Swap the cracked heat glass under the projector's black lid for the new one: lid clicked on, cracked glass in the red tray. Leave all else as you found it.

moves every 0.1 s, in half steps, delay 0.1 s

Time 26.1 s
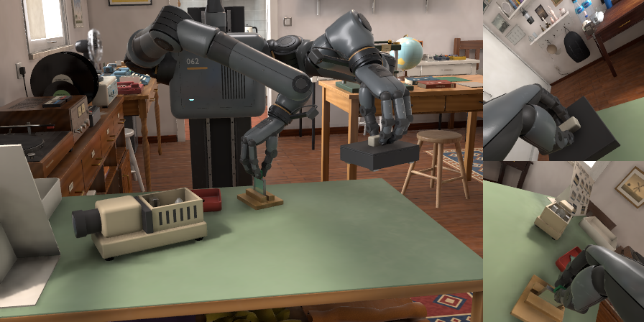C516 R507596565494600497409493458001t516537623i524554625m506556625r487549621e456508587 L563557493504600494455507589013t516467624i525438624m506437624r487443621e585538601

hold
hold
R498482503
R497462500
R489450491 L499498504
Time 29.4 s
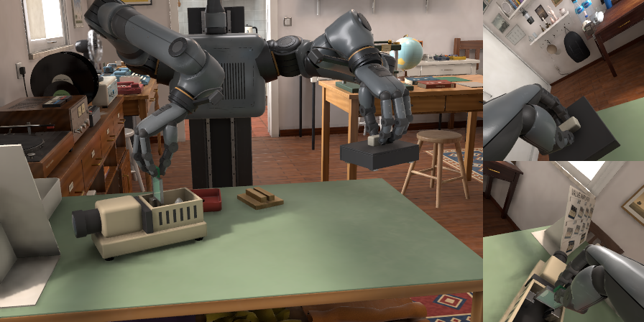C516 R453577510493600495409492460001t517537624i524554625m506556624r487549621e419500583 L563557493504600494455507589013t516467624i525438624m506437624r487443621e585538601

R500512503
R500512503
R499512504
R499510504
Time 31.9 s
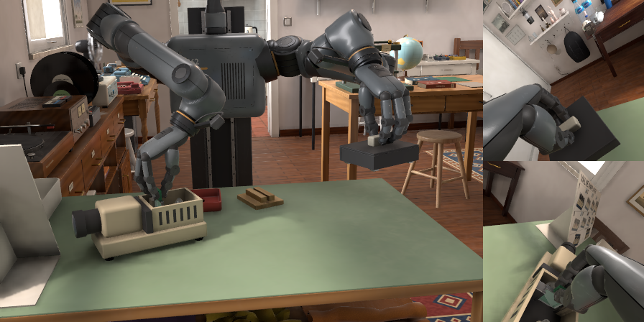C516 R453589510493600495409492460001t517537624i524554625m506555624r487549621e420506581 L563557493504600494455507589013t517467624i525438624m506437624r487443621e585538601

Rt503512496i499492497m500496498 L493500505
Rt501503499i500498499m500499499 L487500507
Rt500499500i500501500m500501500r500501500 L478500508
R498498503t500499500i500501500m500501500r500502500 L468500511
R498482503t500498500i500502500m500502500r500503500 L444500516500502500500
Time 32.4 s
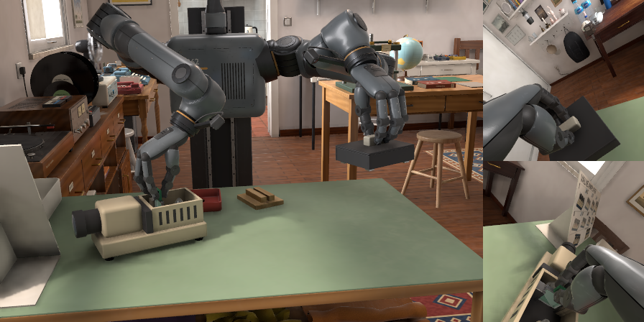C516 R453589510493600495409492460004t517535624i524555625m506557625r487549621e420505581 L558557494504600494455507589013t517467624i525438624m506437624r487443621e584539601

R498464503t500501500i500499500m500500499r500501500 L417500521
R494442501t500497500i500503500m500503500r500504500 L405502524499502502500t502482494m500505498
R488426498501500498500t500492499i501511499m500509500r499509500 L399502524e458504466
R481416495t500486500i502516500m500515501r498522501 L399504524502502501500
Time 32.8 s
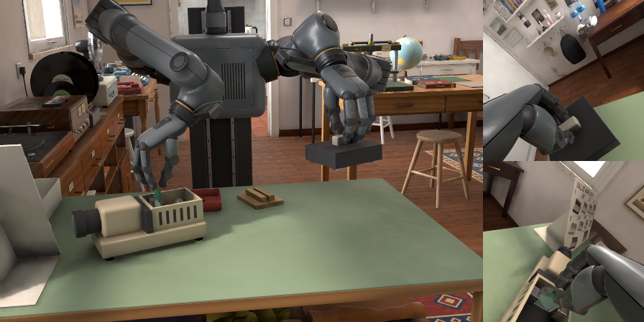C516 R452579509493600495409492460007t517534624i524557625m506558624r487552621e418500583 L541557498503600493456507589013t517467624i525438624m506437624r487443621e579540596

R473410492501502498500t500483500i502519499m500518500r498523500 L399504524502502501500
R464408487501502498500t500482500i502518500m500518500r498517500 L399508524500502503500
R457412484t500485500i501515500m500514500r499516499 L400508526
R445422482t500491500i501509500r499511500 L402508524500504500500
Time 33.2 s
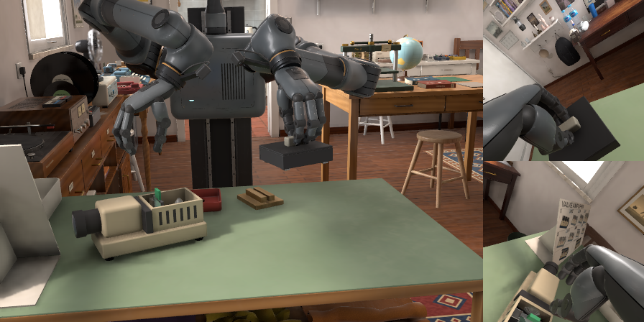C516 R445557505494600497408494461052t517513624i527581625m506581625r485578621e413493587 L516559503502600494457506590013t516467624i525438624m506437624r487443621e569542590

R434438481 L402508524500504500500e437500470
R421476478 L400510523e434498473
R415510476499500502500 L400510523500502503500e430500475
R416526474 L400514523e428500478
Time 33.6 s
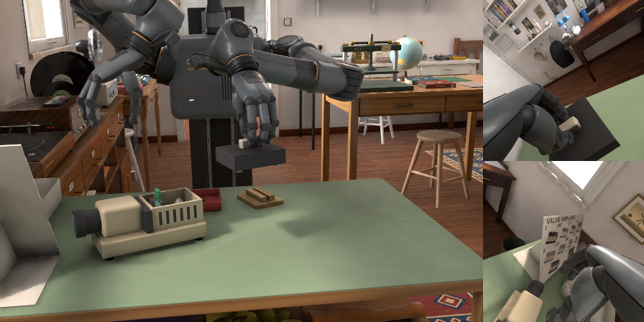C516 R428550500494600497408493461060t517509624i527585625m506585625r484585621e406492590 L494561507501600494459506591013t516467624i525438624m506437624r487443621e556542584

R426524477499498502500 L402514524
R450502486498498503500 L403514525499502502500
R471482495 L406518525499504502500
R490482500 L413526523
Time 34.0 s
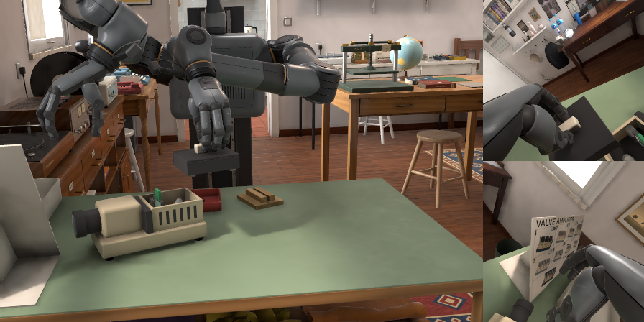C516 R416551495493600496409492460060t517509624i527585625m506585625r484585621e402494590 L472564512501600494460506592013t516467624i525438624m506437624r487443621e541543581

L424534522499502502500
L450540514e460508502
L481546508e483510502
L499542504
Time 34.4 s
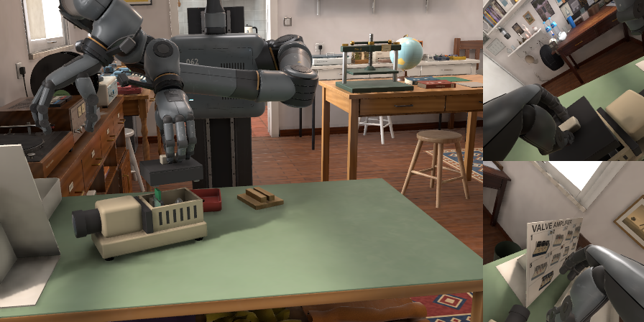C516 R415550495493600496409492460060t517509624i527585625m506585625r484585621e402494590 L460572514501600493461507592013t516467624i525438624m506437624r487443621e532545581

L502534504
R502500507 L502520504
hold
hold
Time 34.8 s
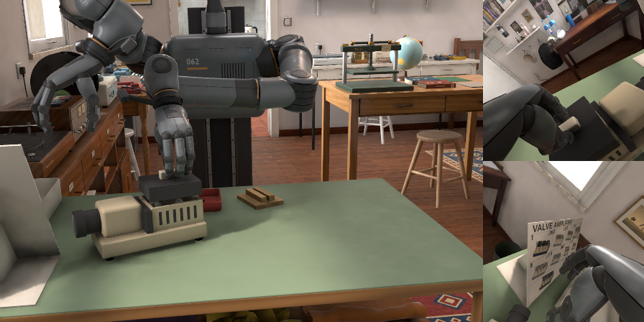C516 R416550495493600496409492460060t517509624i527585625m506585625r484585621e402494590 L460578514500600493461506592013t516467624i525438624m506437624r487443621e533548582

hold
hold
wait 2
L503500502
hold
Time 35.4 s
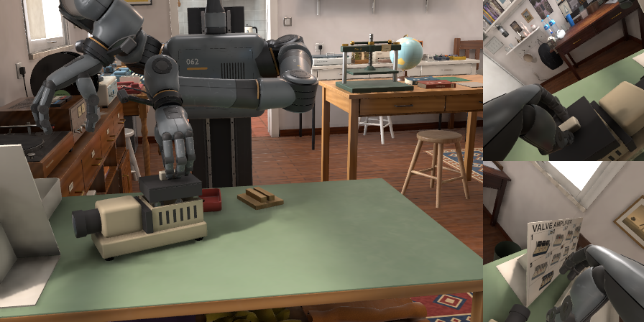C516 R416550495493600496409492460060t517509624i527585625m506585625r484585621e402494590 L460578514500600493461506592013t516467624i525438624m506437624r487443621e533548582

hold
hold
L500500503502498501500
L500500503504494501500
L499502502504490501500
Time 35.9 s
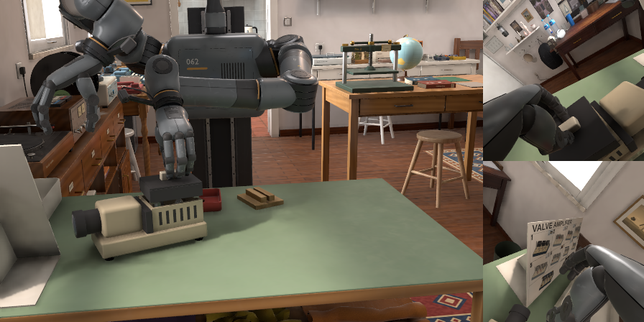C516 R416550495493600496409492460060t517509624i527585625m506585625r484585621e402494590 L460578514500600494460505591013t516467624i525438624m506437624r487443621e532547582

L497502500503490502500
L499504502502492501500
L502508504
L502510504
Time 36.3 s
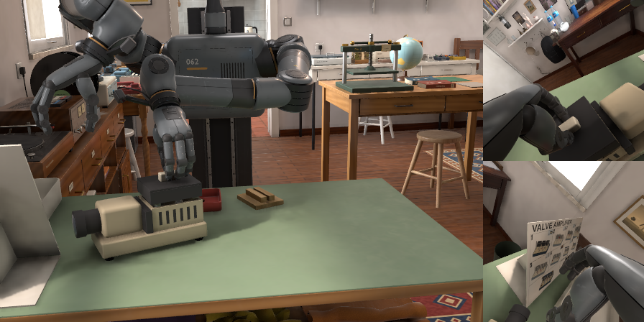C516 R416550495493600496409492460060t517509624i527585625m506585625r484585621e402494590 L460579514499600497454503589013t516467624i525438624m506437624r487443621e529548582

L502512504
L502512504
L502514504
L503518502
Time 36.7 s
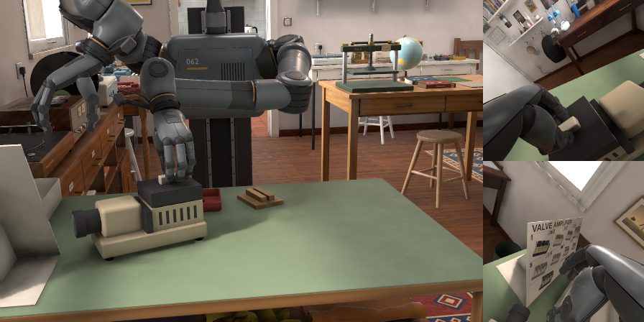C516 R416550495493600496409492460060t517509624i527585625m506585625r484585621e402494590 L460580514499600496454503589013t516467624i525438624m506437624r487443621e530549582

L503522502
L502528501
L502532501
L503536502
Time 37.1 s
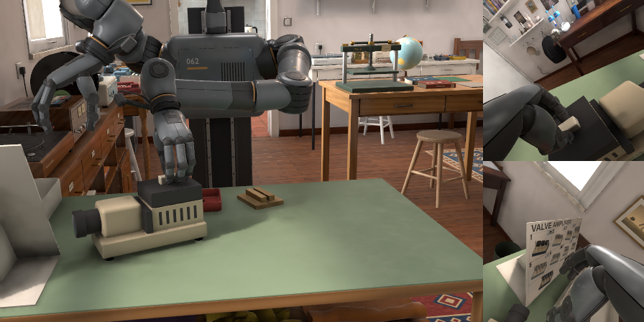C516 R416550496493600496409492460060t517509624i527585625m506585625r484585621e402494590 L460580514499600495454504589013t516466624i525438624m506437624r487443621e529549582

L502540501
L503544500
L504550501
L503554500
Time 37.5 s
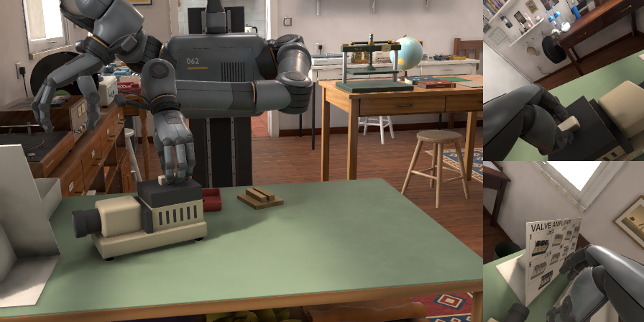C516 R416549496493600495409491460060t517509624i527585625m506585625r484585621e402494590 L460581514498600495454504589013t516466623i525437624m506436624r487443621e530549582

R499508494 L501506496501500498500
L502506497
R500506497 L501508498501500498500
Lt503481494i499508498m500504500
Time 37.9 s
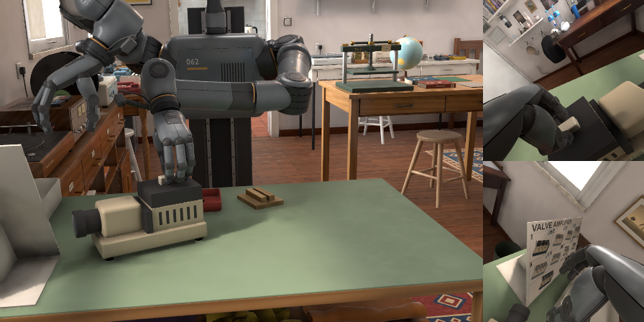C516 R416551495493600496409492460060t517509624i527585625m506585625r484585621e402494590 L460580514498600496454503589013t516467624i525438624m506437624r487443621e530549582

hold
hold
L503506502
L503504502
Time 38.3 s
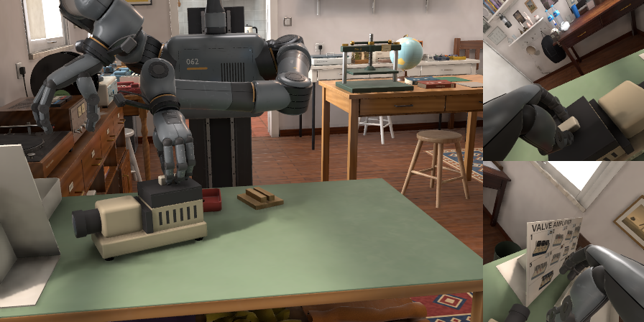C516 R416550495493600496409492460060t517509624i527585625m506585625r484585621e402494590 L460580514499600496454503589013t516466624i525437625m506437625r487443621e529549582

L503500502
L503496502
L503494502
L503492502t503481494i499510497m500506498
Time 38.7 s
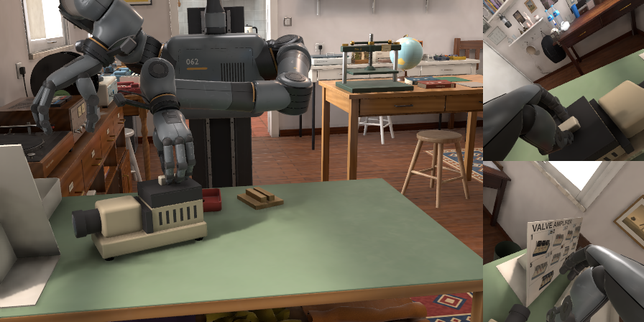C516 R416550495493600496409492460060t517509624i527585625m506585625r484585621e402494590 L460580514499600496454503589013t516466624i525437625m506436625r487443621e529549582

L503490502500500500500
hold
hold
Lt502490497i500505499m500503499
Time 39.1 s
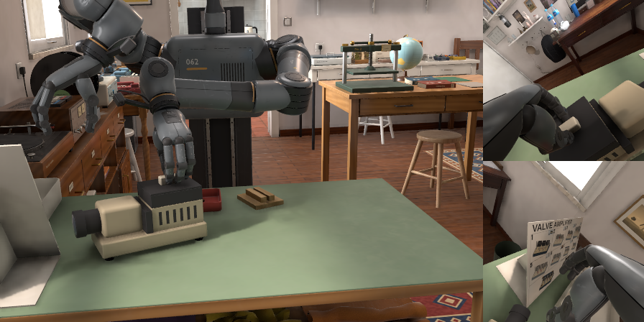C516 R416550495493600496409492460060t517509624i527585625m506585625r484585621e402494590 L460580514499600497454503589013t516467624i525437625m506437625r487443621e529549582

L502492504499500502500t500499500i500501500m500501500
L502478504t500501500i500499500m500499500r500499500
L503464502t500499500i500500499m500500499
L512452504t500499500i500499500m500499500
L528450504t500506500i500495500m500495500r499491500
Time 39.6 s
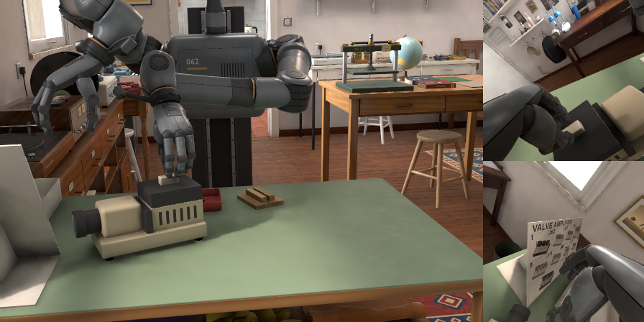C516 R416550495493600496409492460060t517509624i527585625m506585625r484585621e402494590 L461572514498600496454503589014t516467624i525437625m506436625r486442621e530546582

L553460504t500511499i501490500m500490500r499487500
L577474505t501515499i501486500m500486499r498482500e561496500
L585484506500500500500t501517499i502483500m500484499e567502505
L580488505t500515500i501486500m500486500r499486500e562502509
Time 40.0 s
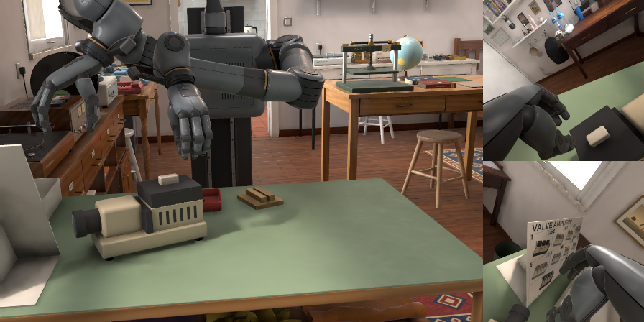C516 R416550495493600496409492460060t517509624i527585625m506585625r484585621e402494590 L475565514498600496454503589042t517481624i526423625m506422625r485425621e543546582

L560494504i501492500m500493500r499489500
L537496504m500497500
L518500504
hold
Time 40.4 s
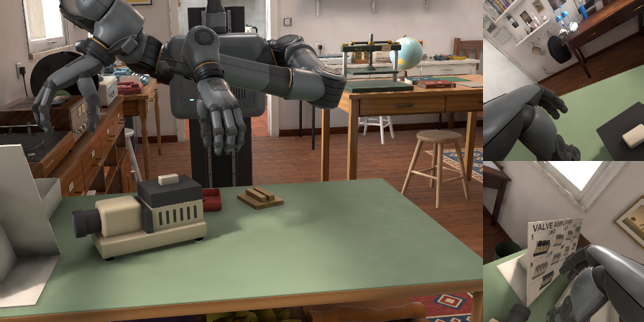C516 R416550495493600496409492460060t517509624i527585625m506585625r484585621e402494590 L485564515498600496454503589060t516491624i527415625m506415625r484415621e551546583

hold
hold
hold
hold
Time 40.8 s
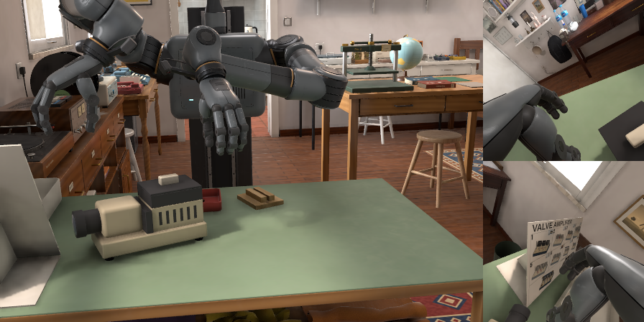C516 R416550495493600496409492460060t517509624i527585625m506585625r484585621e402494590 L485564514498600496454503589060t516491624i527415625m506415625r484415621e550546583

hold
hold
hold
hold
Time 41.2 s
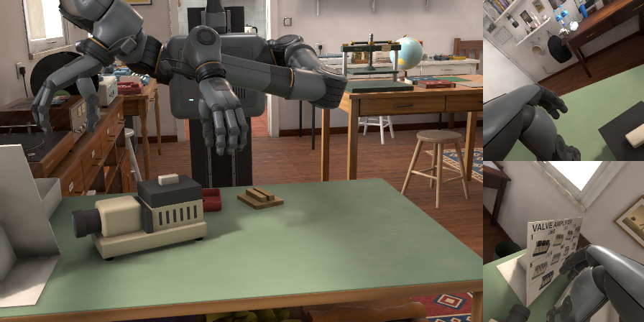C516 R416550495493600496409492460060t517509624i527585625m506585625r484585621e402494590 L485564514498600496454503589060t516491624i527415625m506415625r484415621e550546583

done
